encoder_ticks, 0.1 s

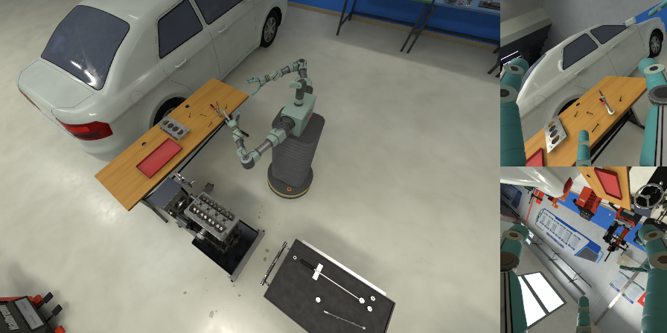R joints 90 64 -87 128 41 -26 -25, 545 -130 1243, 69 70 -18, -71 71 0, 142, tips 0 -82 147, 71 41 147, -71 41 147. L joints 75 78 -87 126 -61 -18 -120, 534 230 1224, 76 -64 9, -64 -77 0, 142, tips 0 82 147, 71 -41 147, -71 -41 147. Torso joints 450. Base. Camera -349 1163 2515, 32 -39 -87, -86 -51 -9
3070,2779,1056,3508,2515,1754,1763,142,0,-82,147,71,41,147,-71,41,147,2901,2933,1056,3480,1359,1843,682,142,0,82,147,71,-41,147,-71,-41,147,450,0,0,2048

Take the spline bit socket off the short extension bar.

3070,2780,1057,3509,2514,1753,1763,142,0,-82,147,71,41,147,-71,41,147,2902,2933,1055,3482,1361,1842,679,142,0,82,147,71,-41,147,-71,-41,147,450,6,1,2050
